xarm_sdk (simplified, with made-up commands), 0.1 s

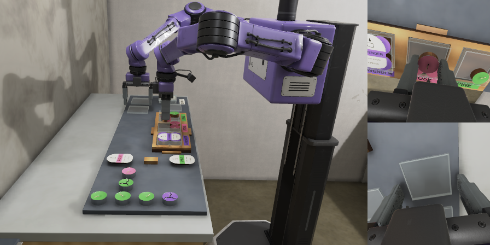R 557 -213 50, 0 0 -100, 100 -4 0, 94. L 449 25 80, -1 1 -100, -5 -100 -1, 35. Base. Camera 493 1081 454, -10 -93 -36, -100 9 4
right.set_servo_cartesian([557.4, -213.0, 50.4, 180.0, -0.1, 87.5])
right.set_gripper_position(850)
left.set_servo_cartesian([448.6, 24.5, 79.7, -179.7, 0.3, -2.6])
left.set_gripper_position(320)
base.move(0.0, 0.0, 0.0)

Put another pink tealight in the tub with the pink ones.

right.set_servo_cartesian([557.2, -212.4, 50.6, 180.0, -0.1, 87.5])
left.set_servo_cartesian([451.9, 10.3, 74.6, -180.1, -0.1, -2.6])
left.set_gripper_position(294)
